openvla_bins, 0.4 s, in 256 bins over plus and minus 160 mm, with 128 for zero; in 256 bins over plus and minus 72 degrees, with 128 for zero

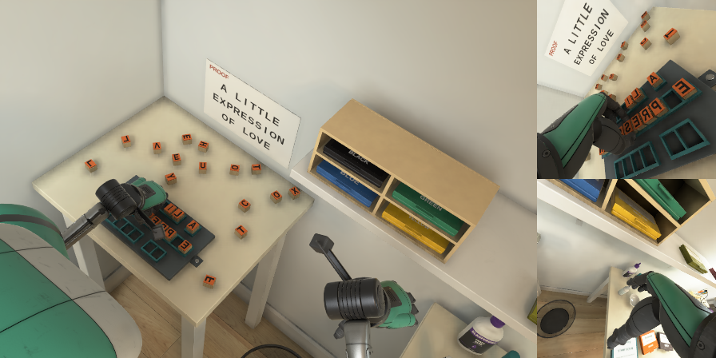R 169 235 858, -13 62 77, 87 -30 39, 96, tips 15 -12 123, 21 106 124, 4 106 125, -13 107 122, -28 104 102. L -286 86 1208, -30 50 81, -58 58 -57, 10, tips 14 -29 124, 16 -63 125, 7 -45 63, -11 -43 56, -22 -42 51. Base. Camera 1060, 13 -62 -77

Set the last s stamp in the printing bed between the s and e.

128 128 128 128 128 128 255 128 128 128 128 128 128 128 128 128 128 128 128 128 128 128 128 127 127 128 128 128 37 127 136 129 127 121 129 128 128 128 128 128 128 128 128 128 128 128 128
